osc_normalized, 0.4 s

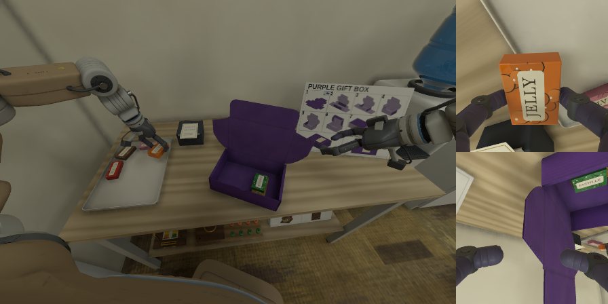R 505 -131 226, 37 60 -71, -86 52 0, 50, tips 0 -34 132, 0 33 132. L 438 449 84, 21 -7 -98, 1 100 -6, 44, tips 0 32 146, 0 -29 146. Base. Head 19 45. Camera 105 28 518, 66 23 -71, 33 -94 0

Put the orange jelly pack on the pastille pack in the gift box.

[0.002, -0.002, -0.001, 0.000, 0.000, 0.000, 0.20, 0.000, 0.000, 0.000, 0.000, 0.000, 0.000, 0.020, -0.678, 0.098, 0.001, 0.008, -0.011, 0.53, 0.000, 0.000, 0.000, 0.000, 0.000, 0.000, 0.000, 0.000, 0.000, 0.000, 0.000]
